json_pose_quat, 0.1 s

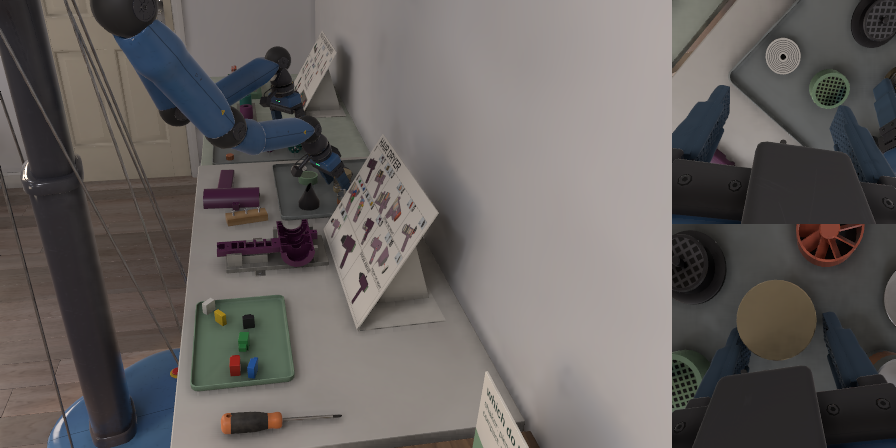R 619 110 33, 47 16 -87, 32 -95 0, 68. L 530 287 145, 15 2 -99, 42 -91 4, 94. Base. Camera 25 -1393 802, 32 81 -49, 93 -36 1
{"right": {"position": [0.619, 0.110, 0.033], "rotation": [0.042, -0.953, -0.157, -0.255], "gripper": 0.068}, "left": {"position": [0.530, 0.287, 0.145], "rotation": [0.005, 0.974, 0.216, 0.075], "gripper": 0.094}, "base": [0.000, 0.000, 0.000]}

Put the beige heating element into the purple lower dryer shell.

{"right": {"position": [0.619, 0.111, 0.032], "rotation": [0.042, -0.953, -0.156, -0.255], "gripper": 0.028}, "left": {"position": [0.530, 0.286, 0.145]}}
